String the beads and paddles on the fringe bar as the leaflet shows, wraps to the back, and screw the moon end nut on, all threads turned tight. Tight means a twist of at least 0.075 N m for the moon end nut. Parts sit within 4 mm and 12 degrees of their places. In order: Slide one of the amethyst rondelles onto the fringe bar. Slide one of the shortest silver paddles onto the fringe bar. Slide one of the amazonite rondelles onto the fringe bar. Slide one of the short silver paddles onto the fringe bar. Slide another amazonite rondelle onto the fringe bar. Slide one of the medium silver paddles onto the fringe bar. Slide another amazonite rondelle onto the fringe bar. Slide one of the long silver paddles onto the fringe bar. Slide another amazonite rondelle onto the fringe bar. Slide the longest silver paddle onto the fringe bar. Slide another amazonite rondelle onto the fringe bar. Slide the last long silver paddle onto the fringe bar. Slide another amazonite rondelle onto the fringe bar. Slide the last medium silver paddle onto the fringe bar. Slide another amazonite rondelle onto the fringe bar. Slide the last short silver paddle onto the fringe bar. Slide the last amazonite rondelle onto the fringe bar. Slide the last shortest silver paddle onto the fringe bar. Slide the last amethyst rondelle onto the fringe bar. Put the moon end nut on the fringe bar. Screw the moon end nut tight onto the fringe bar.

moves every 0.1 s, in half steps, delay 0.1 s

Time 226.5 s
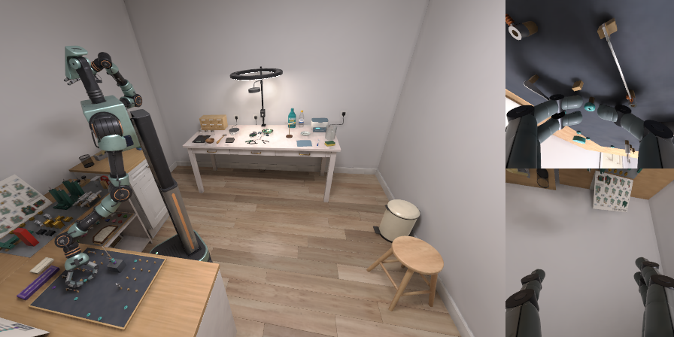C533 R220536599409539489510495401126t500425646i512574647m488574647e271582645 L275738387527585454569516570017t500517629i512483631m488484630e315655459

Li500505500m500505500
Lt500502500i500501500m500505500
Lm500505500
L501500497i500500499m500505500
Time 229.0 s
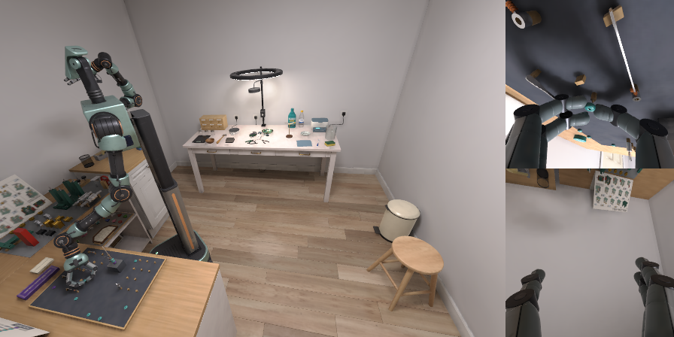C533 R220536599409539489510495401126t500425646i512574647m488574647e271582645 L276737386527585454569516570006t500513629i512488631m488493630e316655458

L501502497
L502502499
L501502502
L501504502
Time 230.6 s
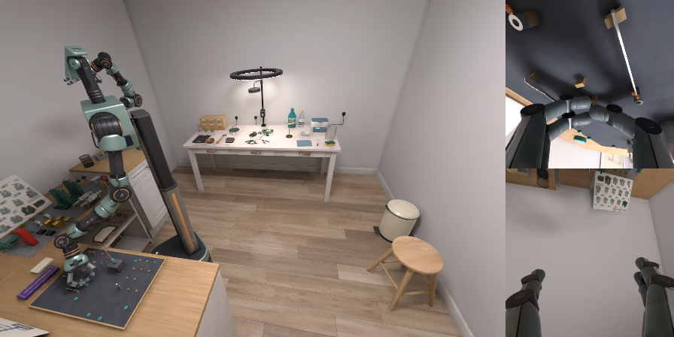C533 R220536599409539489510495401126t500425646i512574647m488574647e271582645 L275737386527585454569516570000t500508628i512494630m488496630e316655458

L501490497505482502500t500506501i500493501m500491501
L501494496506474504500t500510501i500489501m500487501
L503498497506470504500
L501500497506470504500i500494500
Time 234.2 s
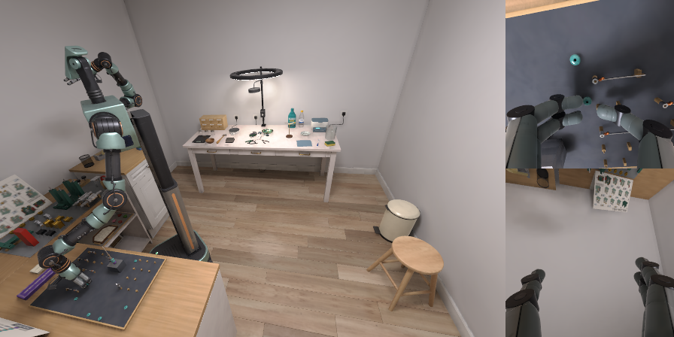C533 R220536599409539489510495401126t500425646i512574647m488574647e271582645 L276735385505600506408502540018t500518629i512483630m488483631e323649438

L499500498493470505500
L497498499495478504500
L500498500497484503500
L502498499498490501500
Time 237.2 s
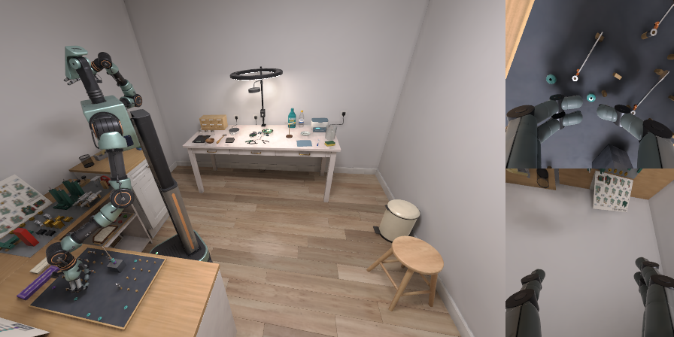C533 R220536599409539489510495401126t500425646i512574647m488574647e271582645 L278735385500600500474500596018t500518629i512483630m488483631e330650440

L501510502
L500506500
hold
hold
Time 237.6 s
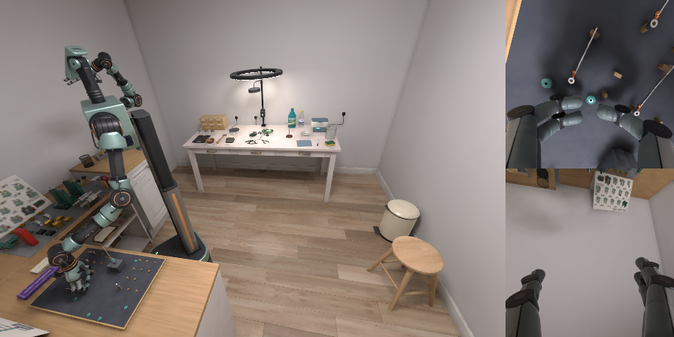C533 R220536599409539489510495401126t500425646i512574647m488574647e271582645 L279737385500600500478500598018t500518629i512483630m488483631e329650440

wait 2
L500506500
L500514500
L500516500
L500512500
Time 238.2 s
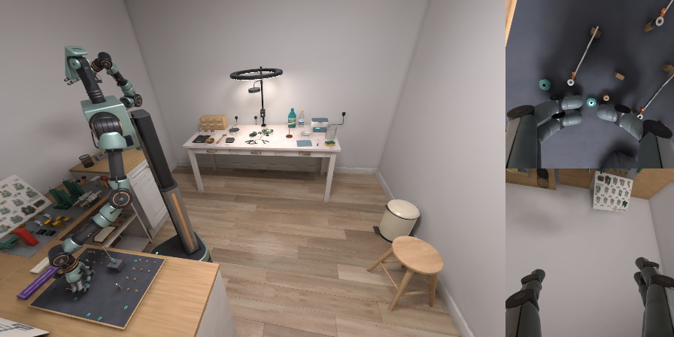C533 R220536599409539489510495401126t500425646i512574647m488574647e271582645 L279739385500600500478500598018t500518629i512483630m488483631e328650440

L500506500
hold
Lt500495500i500504500m500504500
Lt500494500m500505500
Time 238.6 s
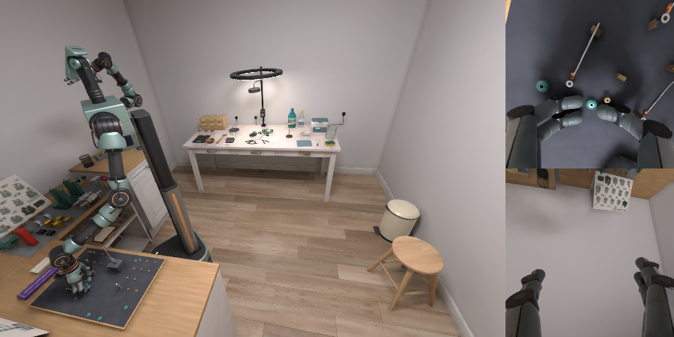C533 R220536599409539489510495401126t500425646i512574647m488574647e271582645 L279740385500600500478500598018t500518629i512483630m488484630e327650440

Li500505500
Lt500496500i500505500m500505500
Li500505500m500505500
Lt500502500i500499500m500505500
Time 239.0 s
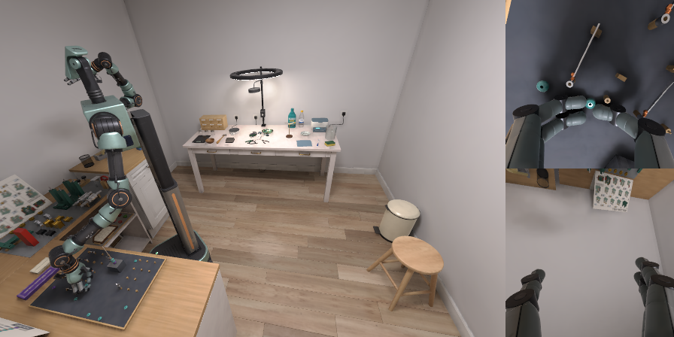C533 R220536599409539489510495401126t500425646i512574647m488574647e271582645 L278740385500600500478500598008t500512629i512488630m488488630e327650440

Li500499500m500505500
Lt500501500i500501500m500502500
Lt500498499i500502499m500500499
Lt500496499i500503499m500500499
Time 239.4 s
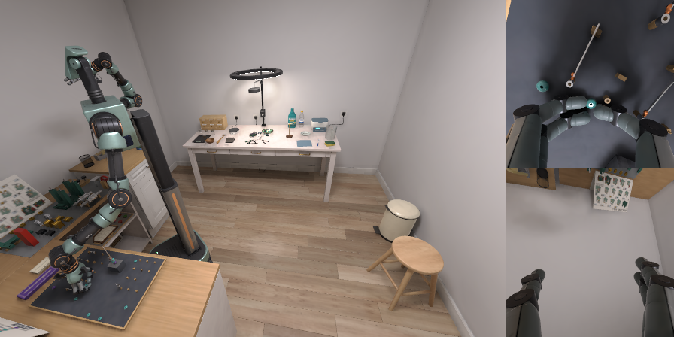C533 R220536599409539489510495401126t500425646i512574647m488574647e271582645 L278740385500600500478500598006t500513629i512488630m488493630e327650440

hold
hold
L503484501i500503499
L503466501500498500500m500501500
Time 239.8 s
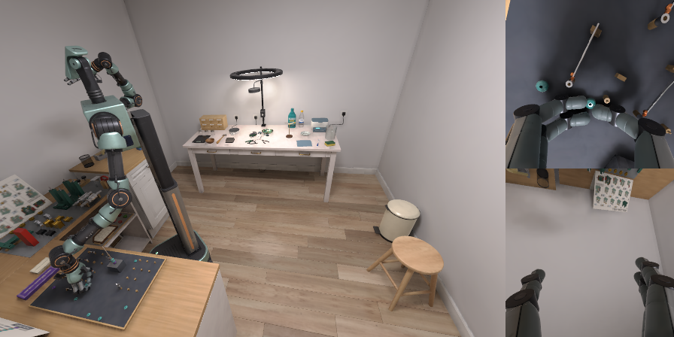C533 R220536599409539489510495401126t500425646i512574647m488574647e271582645 L278740385500600500478500598004t500512629i512488630m488493629e327650440

L510446505500496500500i500504499
L520432514500494500500
L530422519500490500500
L534424524500490500500
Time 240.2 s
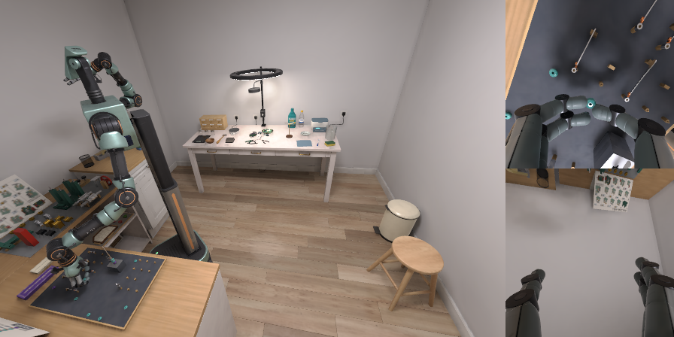C533 R220536599409539489510495401126t500425646i512574647m488574647e271582645 L281728387500600500475500597003t500512629i512489630m488494629e335651441

L537424525500490500500
L538424529502488499500
L538424529502488499500
L540426528502488499500
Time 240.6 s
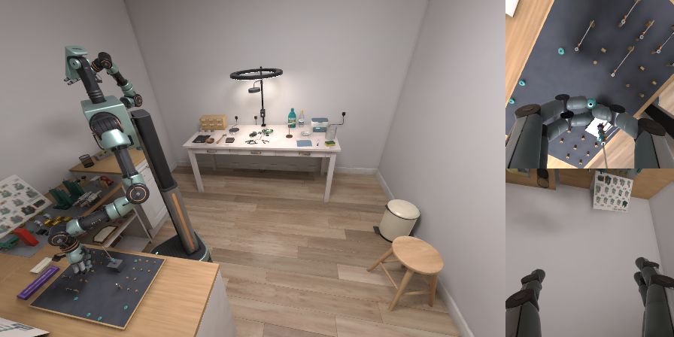C533 R220536599409539489510495401126t500425646i512574647m488574647e271582645 L288715392500600499468501595003t500512629i512489631m488494629e350648441

L543428529502488499500
L546430532502488499500
L549436535501488502500
L552446537501488502500
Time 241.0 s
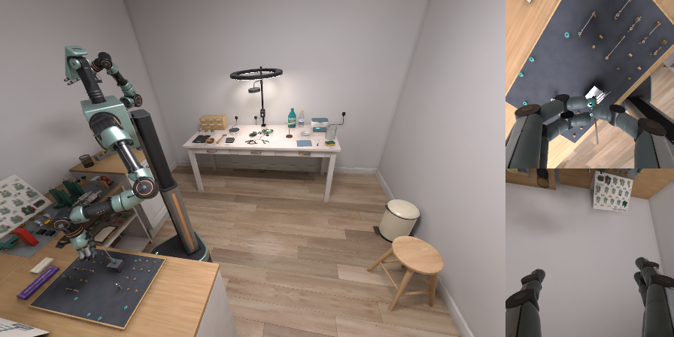C533 R220536599409539489510495401126t500425646i512574647m488574647e271582645 L298698399500600499459501591003t500512629i512489631m488494629e367637435

L544470533502492499500
L535488526502494499500
L518500515
L506502504
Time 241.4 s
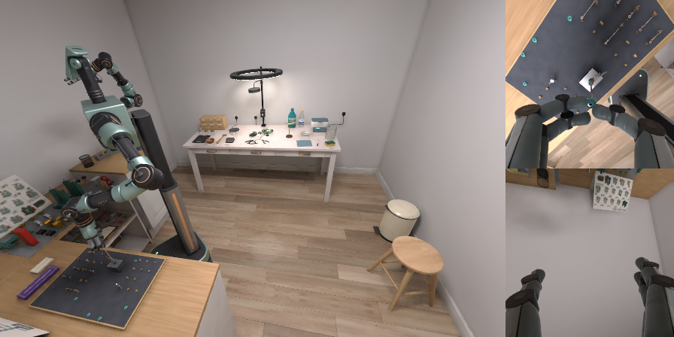C533 R221536599409539489510495401126t500425646i512574647m488574647e271582645 L306692405500600499454501589003t500512629i512489631m488494629e381615424

L500502500502500499500
L500502500
hold
hold
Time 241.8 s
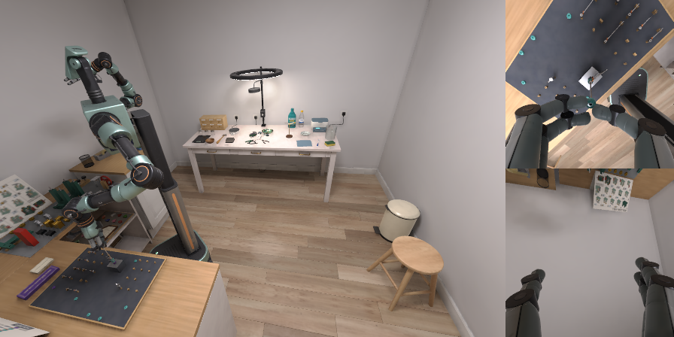C533 R220536599409539489510495401126t500425646i512574647m488574647e271582645 L307693406500600500454500589003t500512629i512489631m488494629e381613424

hold
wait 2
L498498501
hold
L498498501
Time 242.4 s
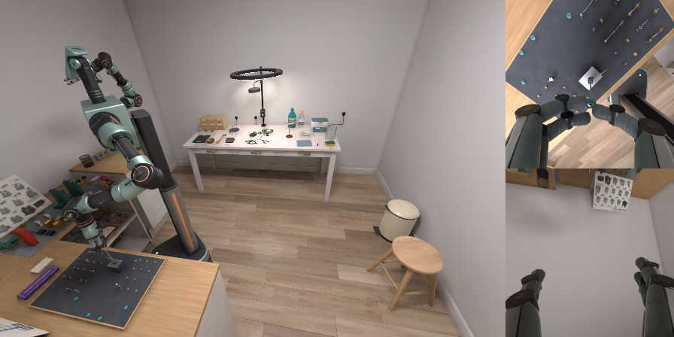C533 R220536599409539489510495401126t500425646i512574647m488574647e271582645 L307693406500600500454500589003t500512629i512489631m488494629e381614424

hold
hold
L500508500
L500516500
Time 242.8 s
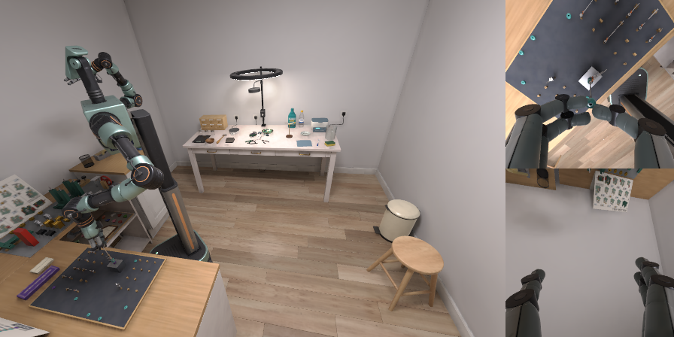C533 R221536599409539489510495401126t500425646i512574647m488574647e271582645 L307693406500600500454500589003t500512629i512489631m488494629e381614424

L500520500499500498500
L500518500500500494500
L500522500499500485500
L497524499498500477500
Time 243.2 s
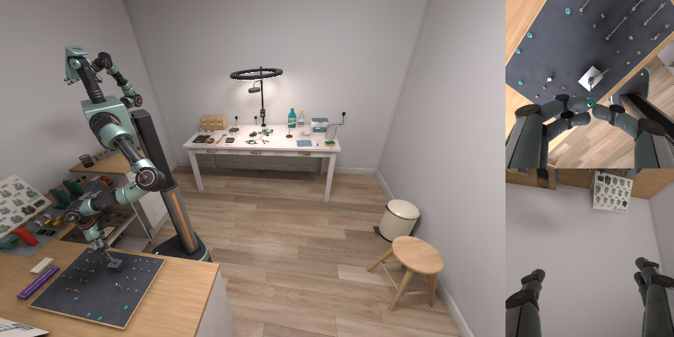C533 R221536599409539489510495401126t500425646i512574647m488574647e271582645 L307697406503600500454501589003t500512629i512489631m488494629e380622429

L496526501500500470500
L494526502499500468500
L494528502499500468500
L498528501499500468500
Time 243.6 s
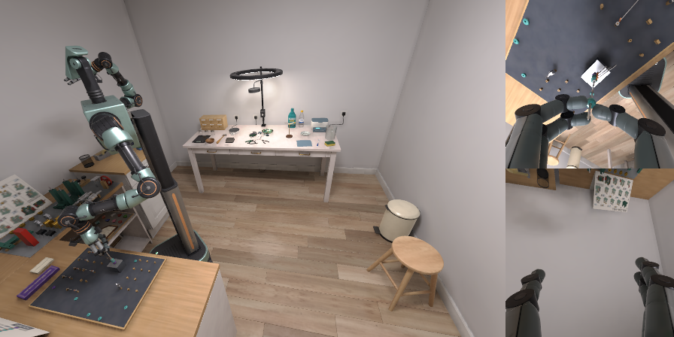C533 R221536599409539489510495401126t500425646i512574647m488574647e271582645 L307702406520598500455510589003t500512629i512489631m488494629e365642443

L498526501499500468500
L498526501500500470500
L498532501501500478500
L500538500499500485500
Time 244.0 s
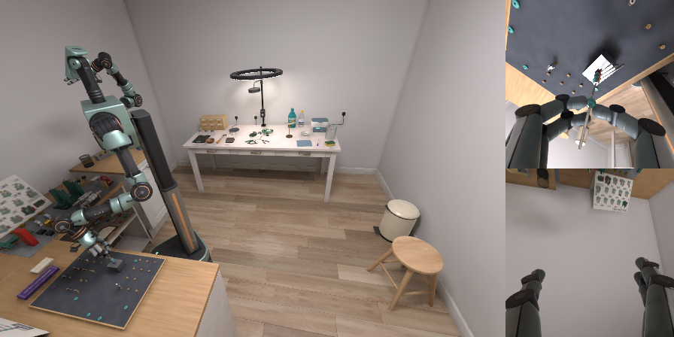C533 R220536599409539489510495401126t500425646i512574647m488574647e271582645 L307708406541591500457519588003t500512629i512489631m488494629e348652452

L501540497
L501536497
L502524499
L500510500
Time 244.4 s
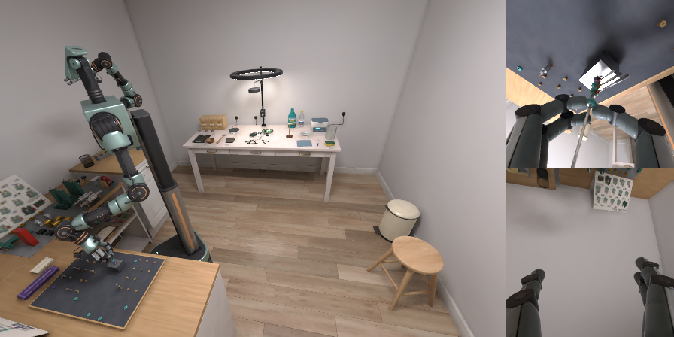C533 R220536599409539489510495401126t500425646i512574647m488574647e271582645 L307716406547588500459522588003t500512629i512489631m488494629e341654454

hold
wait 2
Lt500498499i500502499
Lt500500499i500501500
Lt500502500i500498500m500498500
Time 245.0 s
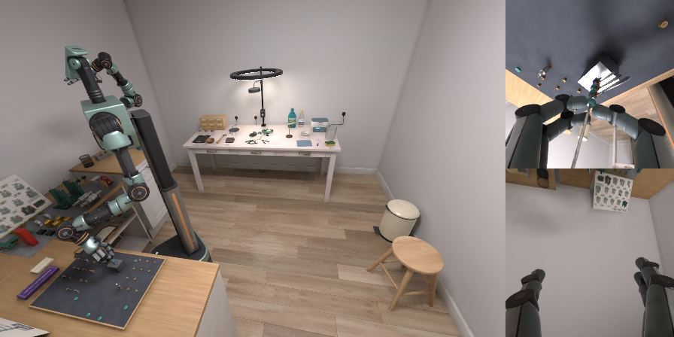C533 R220536599409539489510495401126t500425646i512574647m488574647e271582645 L307717406547588499459522588003t500512629i512489631m488494629e341654455

Lt500503500i500497500m500497500
Lt500504500i500496500m500495500
Lt500505500i500495500m500491501
L502500499
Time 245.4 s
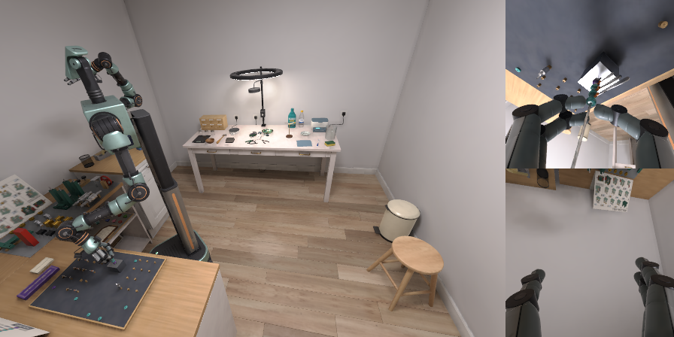C533 R220536599409539489510495401126t500425646i512574647m488574647e271582645 L307717406547589499459522588009t500515629i512486631m488492629e341654455

Li500498500m500494501
hold
L500500500
hold
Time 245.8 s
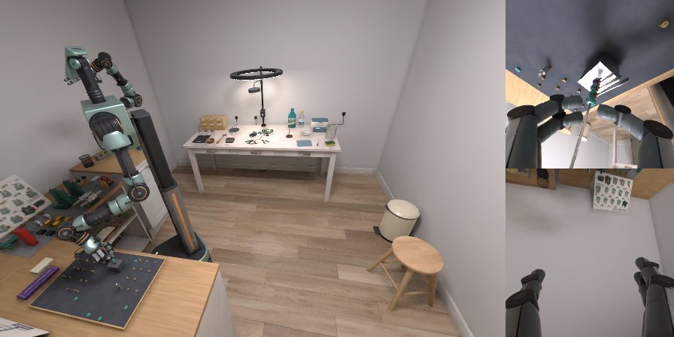C533 R220536599409539489510495401126t500425646i512574647m488574647e271582645 L307717406547588499459522588018t500518629i512483631m488484630e341654455

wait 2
L500476500
L500456500
L502446499501500508500
L504448499500500517500
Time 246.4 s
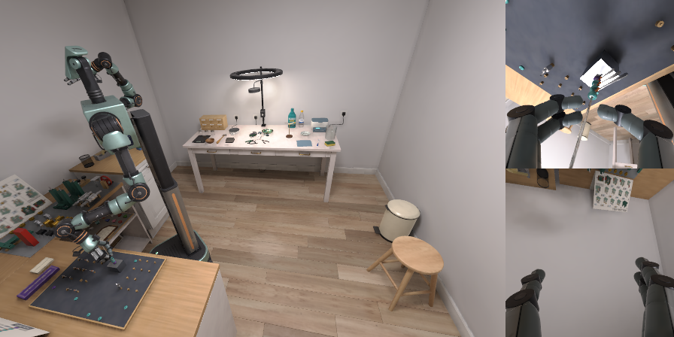C533 R220536599409539489510495401126t500425646i512574647m488574647e271582645 L307713406547589499459522588018t500518629i512483631m488484630e342654454

L506446498499500526500
L505442496500500534500
L506440498501500538500
L504442499503500537500t500496500i500504500m500503500
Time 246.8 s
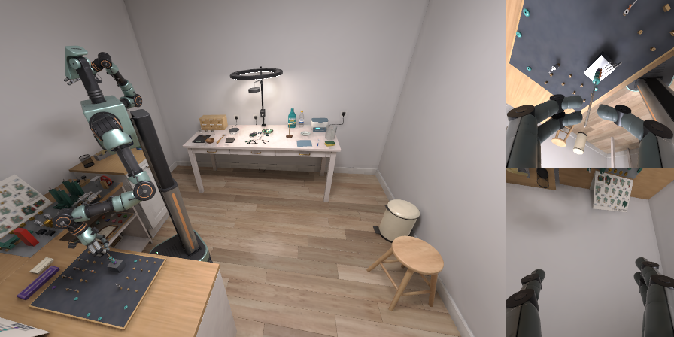C533 R220536599409539489510495401126t500425646i512574647m488574647e271582645 L307703406534594498456517588018t500518629i512483631m488483630e357647447

L500456500502500529500t500498499i500501499m500501499
L493466498501502521500t500497500i500502500m500502500
L470482481502510512500t500499500
L445492460502522506500t500497499i500502499m500502499
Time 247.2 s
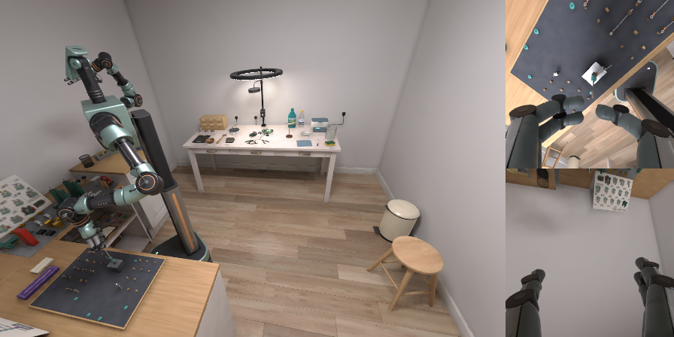C533 R221536599409539489510495401126t500425646i512574647m488574647e271582645 L307692405510599499455506589014t500516629i512485630m488485630e376627431

L425506446503532501500t500501500i500501500m500500501
L419520440501536497500t500499499i500502499m500502499
L420538444501538497500t500501500i500500501m500500501
L427554450499540498500t500498499i500502499m500502499
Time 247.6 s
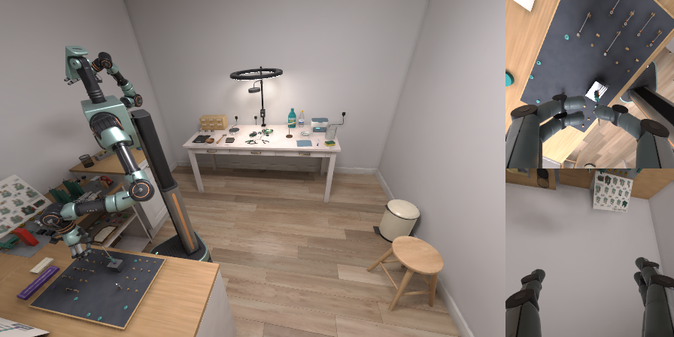C533 R221536599409539489510495401126t500425646i512574647m488574647e271582645 L295692397507600499470503595012t500515629i512486630m488486630e358641434

L437570455499540496500t500497499
L444584458497540497500t500500501i500500501m500500501
L450590463497540499500i500499501m500500501
L453596464497540499500
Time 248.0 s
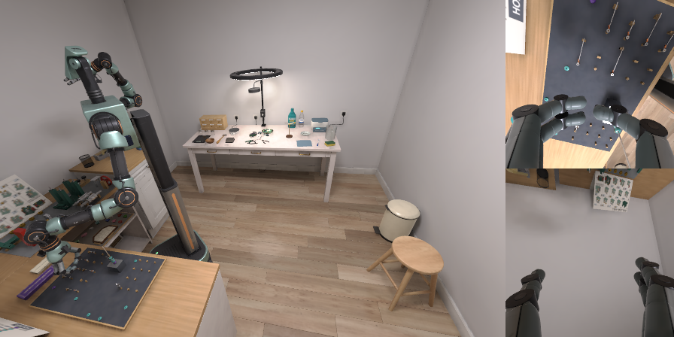C533 R220536599409539489510495401126t500425646i512574647m488574647e271582645 L279707386509600497501503600008t500513628i512488630m488487630e335649438

L458598466497536497500t500500501
L464596471497534497500
L476576481497526499500
L488552491496516501500
